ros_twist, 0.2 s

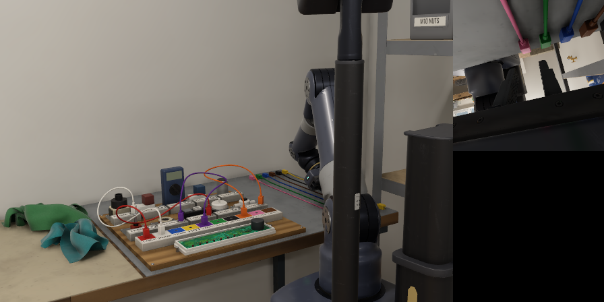R 298 -234 49, -82 7 -57, -8 -100 0, 34. Base. Camera -724 911 547, 79 -57 -22, -59 -81 -3

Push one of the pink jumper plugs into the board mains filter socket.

twist: {linear: {x: -0.002, y: -0.006, z: -0.036}, angular: {x: 0.00, y: 0.00, z: -0.09}}
gripper: {position: 0.022}
cmd_vel: {linear: {x: 0.000, y: 0.000}, angular: {z: 0.00}}
